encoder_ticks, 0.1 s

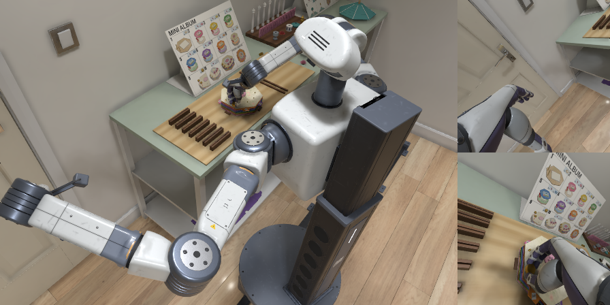R joints 98 26 -104 118 54 -85 106, 501 -43 68, 0 1 -100, 99 -15 0, 13, tips 14 31 124, 24 58 126, 6 59 125, -10 42 56, -22 42 51. L joints 84 124 -68 86 114 -78 -37, 229 702 223, 0 0 -100, -100 0 0, 96, tips 15 12 123, 21 -106 124, 4 -106 125, -13 -107 122, -28 -104 102. Torso joints 576. Base. Camera -374 631 925, 55 -41 -72, -58 -81 1
3159,2345,863,3393,2667,1080,3252,13,14,31,124,24,58,126,6,59,125,-10,42,56,-22,42,51,3006,3464,1275,3026,3347,1166,1632,96,15,12,123,21,-106,124,4,-106,125,-13,-107,122,-28,-104,102,576,0,0,2048

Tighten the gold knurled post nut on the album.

3146,2240,887,3294,2778,886,3514,0,18,47,119,22,48,122,6,51,122,-11,42,56,-21,41,52,3005,3463,1278,3024,3347,1163,1633,96,15,12,123,21,-106,124,4,-106,125,-13,-107,122,-28,-104,102,574,0,0,2048
